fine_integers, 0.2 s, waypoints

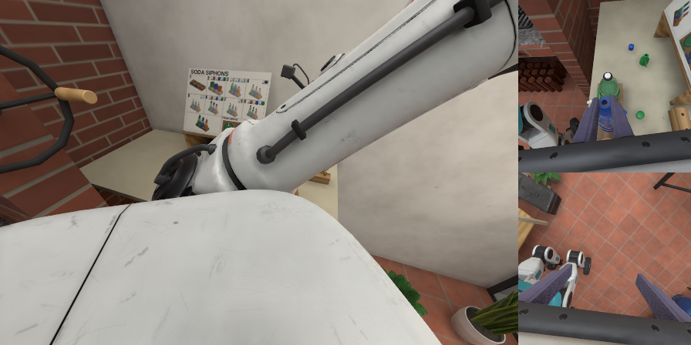R 264 -352 298, 0 0 -100, 0 -100 0, 128. L 171 514 266, -60 23 -77, 36 93 0, 21. Base. Head 79 38. Camera 86 84 532, 15 77 -62, 98 -19 0
26398,-35206,29810,-31410,-11,-9,12800,17140,51393,26643,-4450,-24147,-1598,2141,0,0,0,13801,6690

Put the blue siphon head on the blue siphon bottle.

26414,-35190,29807,-31412,-13,-4,12800,17132,51341,25242,-4460,-24144,-1591,1139,27,2,-1,13798,6691
